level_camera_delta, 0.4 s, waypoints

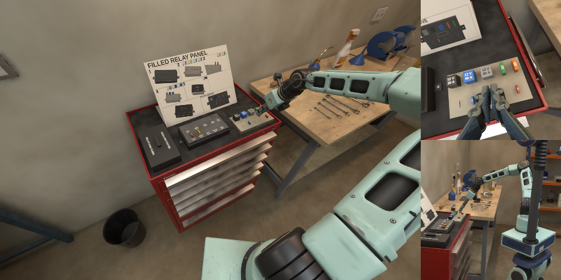R 236 532 638, -23 86 46, 89 0 46, 3. Camera 609, 0 76 65, 100 0 0

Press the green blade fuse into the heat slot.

R363477448499499500497
